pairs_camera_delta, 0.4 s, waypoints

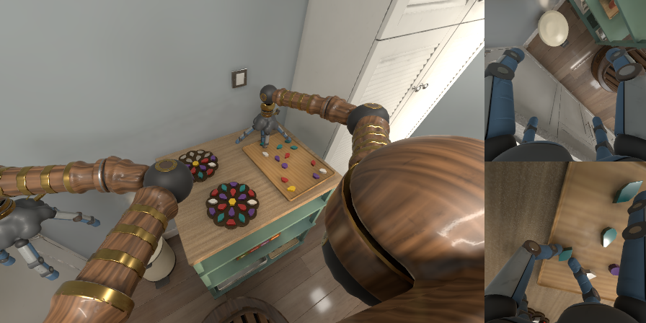R 119 -105 1043, 0 69 72, 9 72 -69, 24, tips 0 -22 179, 144 0 160, 0 22 179, -146 0 158. L -582 245 581, 0 69 72, 85 -38 37, 195, tips 0 110 179, 110 0 179, 0 -110 179, -110 0 179. Base. Head -32 46. Camera 709, 0 -69 -72

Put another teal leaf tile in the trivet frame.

R: position x=+0 y=+0 z=+0 rotation rx=+0.4 ry=+0.0 rz=-0.2 grip=-9 thumb thumb_x=+0 thumb_y=+4 thumb_z=+0 index index_x=+3 index_y=+0 index_z=-3 middle middle_x=+0 middle_y=-5 middle_z=+0 ring ring_x=+1 ring_y=+0 ring_z=+1 | L: position x=+0 y=+0 z=+0 rotation rx=+0.1 ry=+0.0 rz=+0.0 | base forward=+0 left=+0 turn_left=+0.0 | head pan=-0.4 tilt=+0.0
